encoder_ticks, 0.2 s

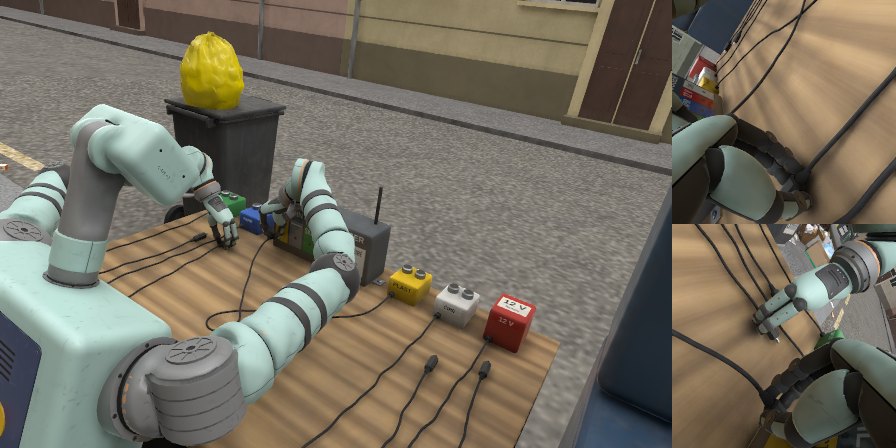R joints 109 25 -53 58 -111 87 110, 643 92 55, 20 1 -98, -9 100 0, 8, tips 13 29 103, 21 48 106, 5 51 105. L joints 88 75 -54 95 141 -82 -30, 583 202 13, 12 0 -99, -1 100 0, 15, tips 12 -24 105, 20 -52 105, 5 -52 106. Torso joints 89. Base. Camera -136 -577 575, 76 49 -42, 57 -81 10
3288,2328,1449,2710,787,3033,3304,8,13,29,103,21,48,106,5,51,105,3054,2902,1432,3132,3647,1121,1703,15,12,-24,105,20,-52,105,5,-52,106,89,0,0,2048

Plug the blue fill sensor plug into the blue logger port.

3289,2328,1449,2711,788,3034,3305,0,17,47,95,18,36,101,5,42,101,3053,2902,1431,3132,3646,1121,1702,12,12,-25,105,20,-48,105,6,-52,105,89,0,0,2048
